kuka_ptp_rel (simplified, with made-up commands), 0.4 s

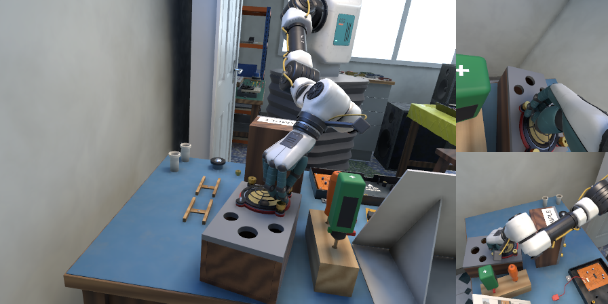R joints 43 25 44 -16 -74 69, 540 -576 140, 1 0 -100, 15 -99 0, 0, tips 16 62 112, 23 50 122, 5 50 122, -10 40 66, -22 39 56. Torso joints 440. Base. Camera 986 -962 456, -82 45 -36, 46 89 7

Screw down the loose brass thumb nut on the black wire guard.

PTP_REL {A1 -0.01, A2 0.01, A3 0.31, A4 -0.10, A5 -0.15, A6 0.29}
GRIP(13.7)
SET_thumb({thumb_x -1.2, thumb_y -2.6, thumb_z 1.3})
SET_index({index_x 1.3, index_y 2.3, index_z -1.2})
SET_middle({middle_x -1.1, middle_y 1.4, middle_z -1.0})
